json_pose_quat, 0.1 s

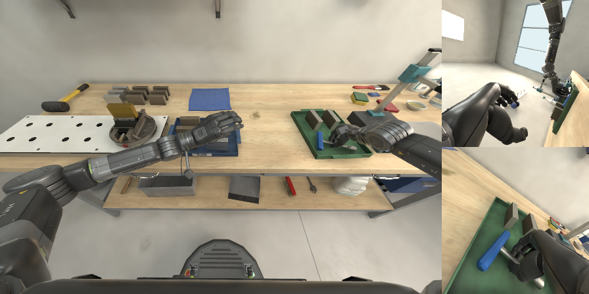R 517 -484 -12, 14 0 -99, 97 -22 13, 9, tips 15 35 124, 21 59 125, 4 58 125, -12 55 122, -28 56 110. L 460 -40 118, 55 -77 -31, 25 51 -82, 60, tips 14 -9 124, 21 -84 125, 4 -85 125, -13 -84 122, -27 -87 109. Camera 85 -1 464, 65 1 -76, 1 -100 0
{"right": {"position": [0.517, -0.484, -0.012], "rotation": [0.045, 0.778, 0.624, 0.052], "gripper": 0.009, "thumb": [0.015, 0.035, 0.124], "index": [0.021, 0.059, 0.125], "middle": [0.004, 0.058, 0.125], "ring": [-0.012, 0.055, 0.122], "little": [-0.028, 0.056, 0.110]}, "left": {"position": [0.460, -0.040, 0.118], "rotation": [0.319, -0.040, 0.807, -0.495], "gripper": 0.060, "thumb": [0.014, -0.009, 0.124], "index": [0.021, -0.084, 0.125], "middle": [0.004, -0.085, 0.125], "ring": [-0.013, -0.084, 0.122], "little": [-0.027, -0.087, 0.109]}}

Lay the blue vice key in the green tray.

{"right": {"rotation": [0.044, 0.778, 0.624, 0.052], "gripper": 0.012, "thumb": [0.015, 0.032, 0.124], "index": [0.021, 0.061, 0.126], "middle": [0.004, 0.060, 0.126], "ring": [-0.013, 0.058, 0.122], "little": [-0.028, 0.058, 0.110]}, "left": {"position": [0.460, -0.041, 0.117], "thumb": [0.015, -0.009, 0.124], "index": [0.021, -0.085, 0.125], "ring": [-0.013, -0.085, 0.122], "little": [-0.027, -0.086, 0.109]}}
